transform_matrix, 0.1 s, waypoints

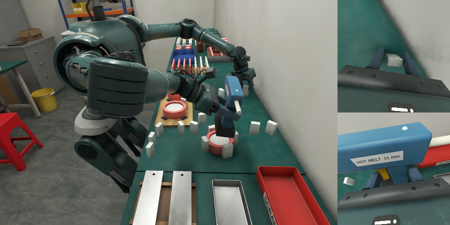R 477 -203 177, 87 -1 -50, -1 -100 0, 58. L 642 253 33, 36 11 -93, 64 -75 16, 49. Base. Camera 351 -745 513, -12 84 -52, 99 9 -8
right matrix: 0.500 -0.010 0.866 0.477 -0.003 -1.000 -0.010 -0.203 0.866 0.003 -0.500 0.177; gripper: 0.058
left matrix: 0.680 0.641 0.356 0.642 0.651 -0.751 0.111 0.253 0.339 0.157 -0.928 0.033; gripper: 0.049
base: 0.000 0.000 0.000

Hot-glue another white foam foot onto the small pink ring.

right matrix: 0.495 -0.011 0.869 0.476 -0.004 -1.000 -0.011 -0.203 0.869 0.001 -0.495 0.178; gripper: 0.056
left matrix: 0.680 0.640 0.357 0.642 0.650 -0.752 0.110 0.253 0.339 0.157 -0.927 0.033
